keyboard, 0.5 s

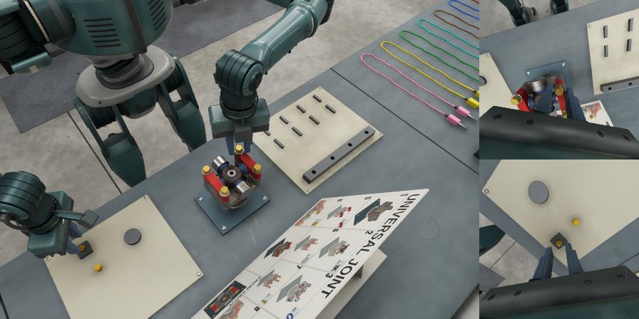R -342 657 227, 0 100 -1, 15 -1 -99, 24. L 4 565 407, 1 100 0, 98 -1 19, 24. Base. Camera 716, 1 83 55, 100 -1 0

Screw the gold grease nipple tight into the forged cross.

R> a1 f22 w1
